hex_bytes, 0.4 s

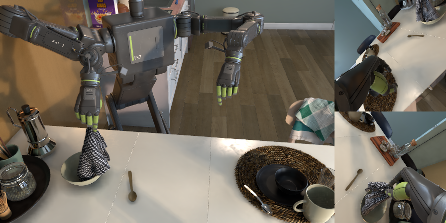R -262 560 717, -15 99 -1, 10 0 -100, 0, tips 15 38 125, 16 55 126, 6 45 63, -10 43 56, -22 42 51. L 186 571 882, 0 100 0, 40 0 92, 24, tips 15 -20 124, 15 -74 125, 6 -43 74, -10 -40 66, -21 -39 59. Camera 814, -2 58 82, 100 4 0

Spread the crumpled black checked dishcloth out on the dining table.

7CF8013D57BA9085FCFFF8008008008008008008008008008008008008008008007FE7FC802800800800BEC800800800800800800800800800800800800800800800
